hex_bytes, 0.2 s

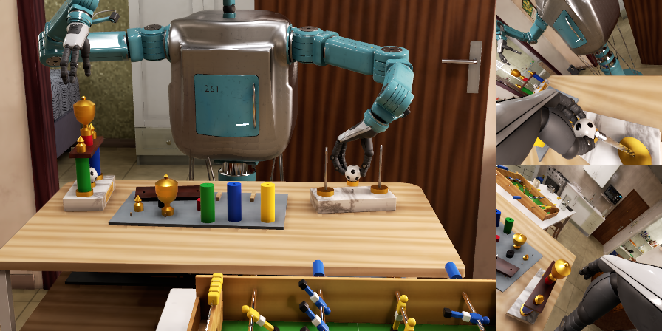R -451 300 1930, 0 100 0, -18 0 -98, 96, tips 15 -12 123, 21 106 124, 4 106 125. L 261 520 1771, 0 100 0, 87 0 -49, 33, tips 15 -22 124, 25 -70 125, 5 -70 125. Base. Camera 617, 0 27 96, 100 1 0

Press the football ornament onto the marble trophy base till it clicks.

800800800800800800000800800800800800800800800800802800838800800800CDC800800800800800800800800800800800800
